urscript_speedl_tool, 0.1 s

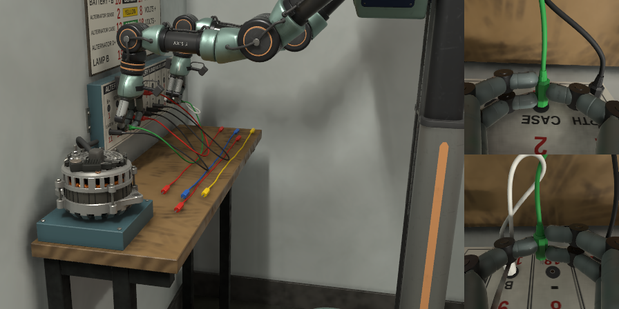R -168 367 1701, -15 99 4, -18 1 -98, 6, tips 0 -12 130, 12 11 131, -12 11 131. L -262 371 1389, -13 99 3, -23 0 -97, 7, tips 0 12 128, 12 -11 130, -12 -11 130. Base. Camera 501, 0 30 95, 100 -1 0

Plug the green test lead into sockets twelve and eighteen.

speedl(in_tool([0.000, 0.000, 0.000, 0.00, 0.00, 0.00]), a=5) # right
rq_move(255) # right
set_thumb([0.000, 0.000, 0.000]) # right
set_index([0.000, 0.000, 0.000]) # right
set_middle([0.000, 0.000, 0.000]) # right
speedl(in_tool([-0.019, 0.003, 0.005, 0.00, 0.00, 0.00]), a=5) # left
rq_move(255) # left
set_thumb([0.000, 0.000, 0.000]) # left
set_index([0.000, 0.000, 0.000]) # left
set_middle([0.000, 0.000, 0.000]) # left
set_base([0.000, 0.000, 0.00])
